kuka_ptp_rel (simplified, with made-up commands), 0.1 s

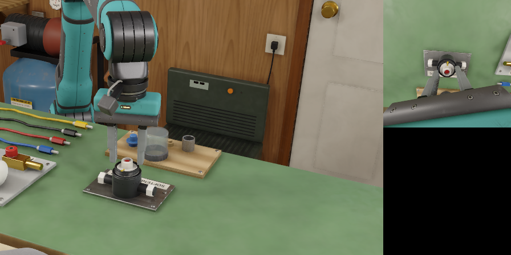R joints 6 24 70 0 86 -158, 896 -94 81, 0 0 -100, -47 -88 0, 39. Camera 1758 -391 566, -81 40 -42, 42 91 6

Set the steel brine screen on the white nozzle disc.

PTP_REL {A1 -0.92, A2 -1.11, A3 0.78, A4 -0.01, A5 0.33, A6 0.92}
